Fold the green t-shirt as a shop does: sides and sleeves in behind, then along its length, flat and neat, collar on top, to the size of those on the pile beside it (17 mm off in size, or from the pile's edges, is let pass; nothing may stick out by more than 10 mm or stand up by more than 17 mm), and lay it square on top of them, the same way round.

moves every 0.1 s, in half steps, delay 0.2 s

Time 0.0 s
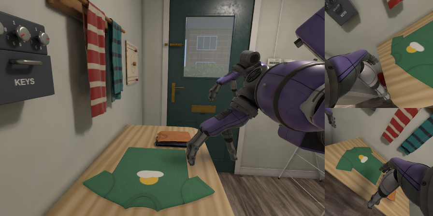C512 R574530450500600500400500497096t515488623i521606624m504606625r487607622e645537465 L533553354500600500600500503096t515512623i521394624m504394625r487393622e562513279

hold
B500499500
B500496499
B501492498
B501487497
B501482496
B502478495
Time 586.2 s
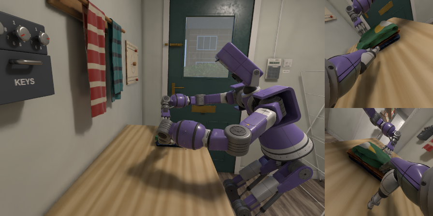C512 R511598544499598479497479402096t515487623i521606624m504606625r487607622e580555593 L508607459500600507501507400029t555396575i527357597m504347603r482355597e571561402

hold
L500500502m500499498
hold
Lm500499499
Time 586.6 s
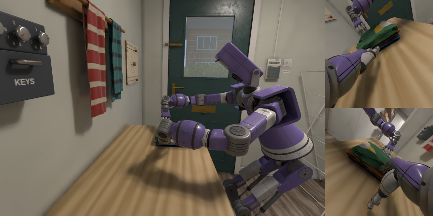C512 R511598544499598479497479402096t515487623i521606624m504606625r487607622e580555593 L508607460500600507501507400030t555396575i527357597m504346602r482355597e571561402

hold
hold
Lm501499499
R498500502 L500500498m501499498
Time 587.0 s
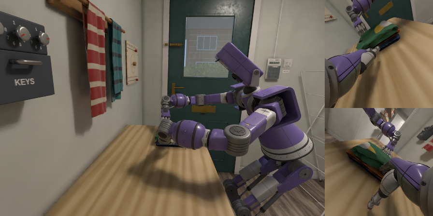C512 R511598544499598479497479402096t515487623i521606624m504606625r487607622e580555593 L508607460500600507501507400030t555396575i527357597m504346602r482355597e571561402

R499500504 L499500496m501498498
R499500504 L499500494m500500499
R499500506 L498500492m500501501
R500500508 L498498490
R500500510 L498498488
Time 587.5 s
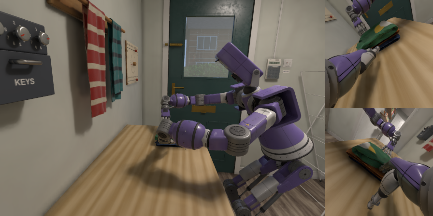C512 R511598545499598479497479402096t515487623i521606624m504606625r487607622e580555593 L508607459500600507501507400030t555396575i527357597m505345600r482355597e571561402

R502500512 L498500488
R502498512 L499500486
R501498514 L499500484
R501498518 L499498482
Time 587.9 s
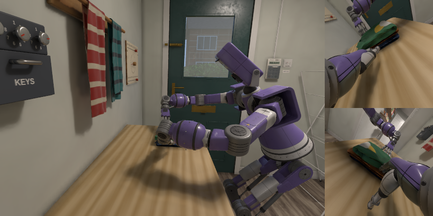C512 R511598547499598479497479402096t515487623i521606624m504606625r487607622e580555593 L507607457500600507501507400030t555396575i527357597m505346601r482355597e571560401

R502500520 L500498482e502492491
R502500520 L502498479e504490489
R502498520 L502496479
R504494522 L506490478
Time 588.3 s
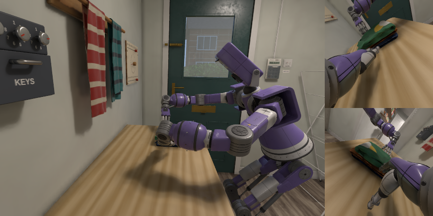C512 R511597550499598479497479402096t515487623i521606624m504606625r487607622e581554594 L507607453500600507501507400030t555396575i527357597m505346601r482355597e572560400

R505490524502502500500 L508486478500498498500
R509484523502504500500 L512480475498494498500
R510480522502504500500 L512476477498494500500
R515474526502506500500 L516470477498494500500
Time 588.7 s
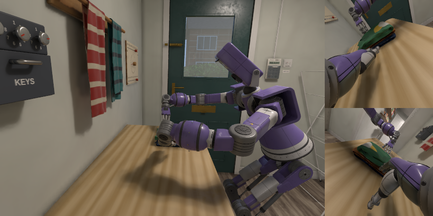C512 R512596555499598480497479402096t515487623i521606624m504606625r487607622e582554596 L508605449500600507502507400030t555396575i527357597m505346601r482355597e574558397

R515470526502508500500 L518466476498494498500
R518464527502510500500 L521460473498492498500
R520460529504510499500 L523456473496490499500
R522460528504510499500 L524456475496490499500
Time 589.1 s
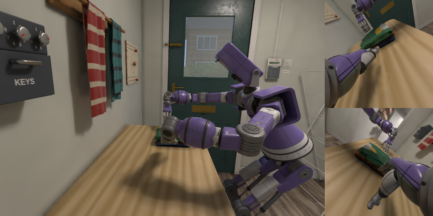C512 R515591560499598481492481402096t515487623i521606624m504606625r487607622e586551601 L511599444500600505506505400030t555396575i527357597m505346601r482355597e578555392

R521462526504512499500 L522456475498490498500
R519462525504510499500 L522458477498492498500
R516466521502508500500 L521462482498492500500
R514470520502508498500 L517468484498492500500
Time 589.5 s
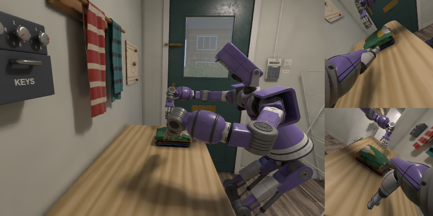C512 R519583566497599484484484403096t515487623i521606624m504606625r487607622e593547607 L516590438500600503514503401030t555396575i527357597m505346601r482355597e584551386

R513476516502506500500 L514476487498494498500
R509482513502504500500 L510480490498496498500
R506488509500504500500 L507486493
R503492504 L503492495
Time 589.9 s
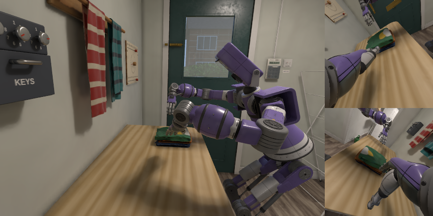C512 R522576570497599486479486403096t515487623i521606624m504606625r487607622e597545610 L520583435500600501519501402030t555396575i527357597m505346601r482355597e588548383

hold
R500500500
hold
Rt501500500
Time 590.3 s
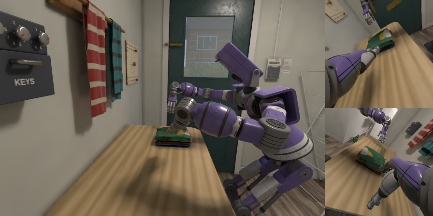C512 R523574572496599486477486404096t515487623i521606624m504606625r487607622e598544610 L521581433500600500520500402030t555396575i527357597m505346601r482355597e589547382

Rt517511503i500506497m500503500
Rt546536498i502518491m500516497r499507497
Rt558566481i504531480m500530490r498515494
Rt538585461i505531477m500538481r496529483
Rt498580455i503517485m500525485r496530479
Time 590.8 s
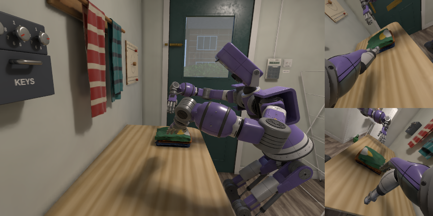C512 R523574572497599486477486404096t536500625i522612622m504612625r487609621e598544610 L521581433500600500520500402030t555396575i527357597m505346601r482355597e589548382

Ri501506493m500512491
Rt481523486i501503496m500507493r499508491
Rt490508495
R502500500t494504498
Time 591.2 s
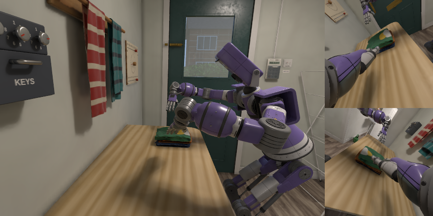C512 R523575572497599486477486404034t567595579i526639602m504648607r483643600e598544610 L521581433500600500520500402030t555396575i527357597m505346601r482355597e589548382

R506506499 L504506501
R512512500 L511510504502502502500
R518520500500498500500 L517516505506504501500e518496488
R524526499498496500500e523502512 L521522504508506500500e520500488
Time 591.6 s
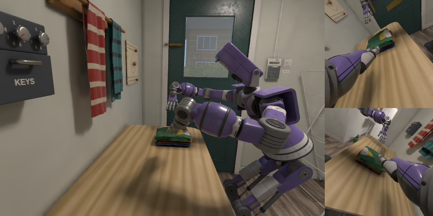C512 R524575571496599486477486404028t556604574i527639602m504653602r483644597e598544611 L521581434500600500520500402030t555396575i527357597m505346601r482355597e589548382

R530532498498496500500 L524528508510506500500
R534536497498496500500 L527532511511508502500
R538540497496496501500 L531534514511510502500
R538542495496496499500 L531534514510508500500
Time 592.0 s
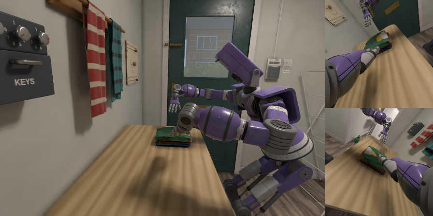C512 R528580571496599485479485403028t556604574i527639602m504653602r483644597e603545613 L525585435499600506516506401030t555396575i527357597m505346601r482355597e593548379

R535540493496496499500 L529532515512508500500
R533538492496496501500 L528532517513508502500
R531536492494496501500 L526532517511508502500
R527534491494496501500 L524528518508508500500
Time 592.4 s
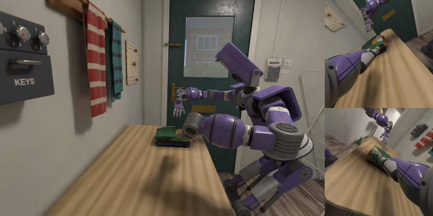C512 R536589570497598483482483403028t556604574i527639602m504653602r483644597e610547616 L532592438499599514510514401030t555396575i527357597m505346601r482355597e598550377

R522534490496496501500 L520526519510506500500
R518530488496496501500 L518524521510506500500
R512526488494496501500 L516522519508506500500
R510526488494496499500 L512520520506504501500
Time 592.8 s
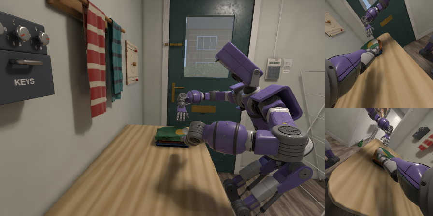C512 R542596568497598480485479403028t556604574i527639602m504653602r483644597e615549617 L537598443499598521504521402030t555396575i527357597m505346601r482355597e600552376

R506524487494496499500 L510518520506504501500
R501520485 L508516521506504499500
R499516486496498501500 L506512521506504499500
R501516485494498501500 L506512521506502499500
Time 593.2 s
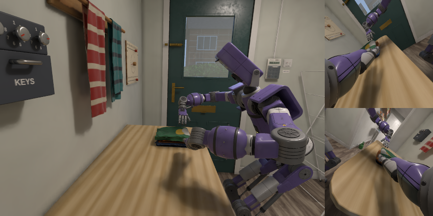C512 R544601565497597475488475404028t556604574i527639602m504653602r483644597e615551617 L540603447500596526501526404030t555396575i527357597m505346601r482355597e601554377

R501514485494498501500 L504510522504502501500
R501512485496498501500 L504508520504502501500
R502510487496498501500 L501508518
R500508488496498501500 L501506516
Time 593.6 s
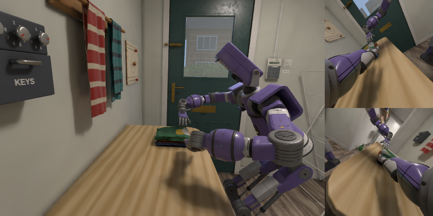C512 R544605562497596472489472405028t556604574i527639602m504653602r483644597e614553617 L541605452500595530499530405030t555396575i527357597m505346601r482355597e600556378

R498506490 L501504514502500500500
R500506490496500501500 L500504512e496498501
R500504492 L500504510502502500500
R501502494 L500500508
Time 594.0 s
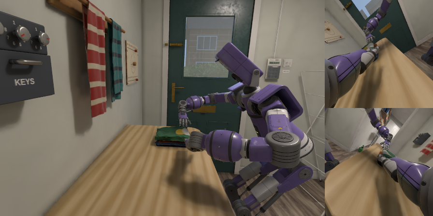C512 R544606559497595470491469405028t556604574i527639602m504653602r483644597e614554616 L541606455501595532498532405030t555396575i527357597m505346601r482355597e598558379

R499502496498498500500 L499500506502500500500
R501502496 L501500504
L501502504
hold
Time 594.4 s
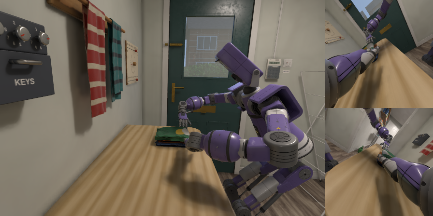C512 R544607558497595468491468406028t556604574i527639602m504653602r483644597e613555616 L541607457501595533498533405030t555396575i527357597m505346601r482355597e597558379

hold
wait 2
R500500498 L500500502
R499502496 L501500504
R499502494 L501500506
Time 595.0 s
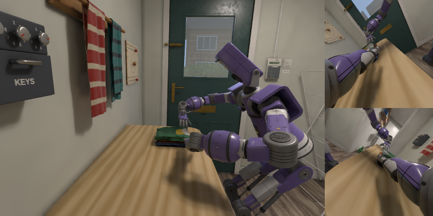C512 R545607557497594467491467406028t556604574i527639602m504653602r483644597e613555616 L541607458501594533498533406030t555396575i527357597m505346601r482355597e597558379

R498500492 L499500506
R500500492 L500500508
R500500490 L500500508
R500500490 L502500510
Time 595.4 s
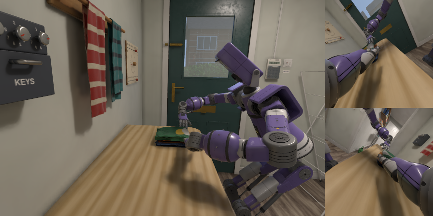C512 R544607556497595467491467406028t556604574i527639602m504653602r483644597e613555616 L541607459501594533498533406030t555396575i527357597m505346601r482355597e597559380

R498500488 L502502510
R500502488 L500502510
R500502488 L500502508
R500500490 L500500508
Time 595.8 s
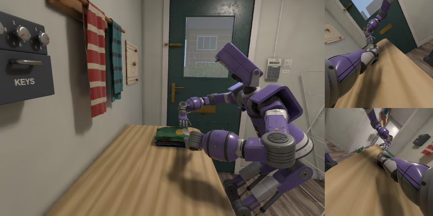C512 R544607554497595467491467406028t556604574i527639602m504653602r483644597e612556615 L542607461501594533498533406030t555396575i527357597m505346601r482355597e596559380

R498500492 L502500508
R499500494 L501500506
R499500496 L501500504
R500500498
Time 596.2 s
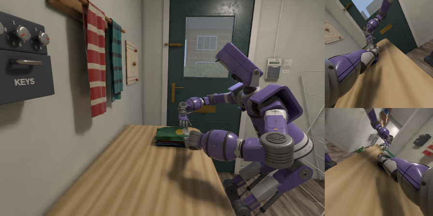C512 R544608552497595468491467406028t556604574i527639602m504653602r483644597e612556615 L542607463501594533498533406030t555396575i527357597m505346601r482355597e595560381

R500500498
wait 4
R502500500 L500502502
hold
R504500499 L502502502
